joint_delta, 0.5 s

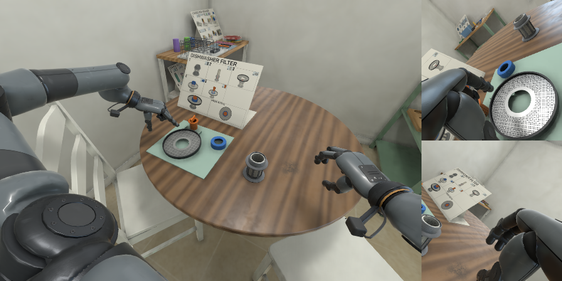R joints 59 81 -55 130 -143 32 -120, 529 -52 164, 46 31 -83, 68 48 55, 41, tips 17 18 123, 26 76 124, 6 76 124, -13 40 67. L joints 46 106 -62 82 158 -56 -85, 513 522 101, 20 -10 -97, -62 76 -21, 70, tips 16 12 122, 29 -104 124, 6 -44 76, -13 -40 66. Torso joints 527. Base. Head 32 41. Camera 122 45 528, 64 40 -66, 53 -85 0

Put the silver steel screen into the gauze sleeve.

R500500500500500500500501t500500500i500500500m500500500r500500500 L494494498495504503491482t500487501i499514500m500500500r500500499 B500500500
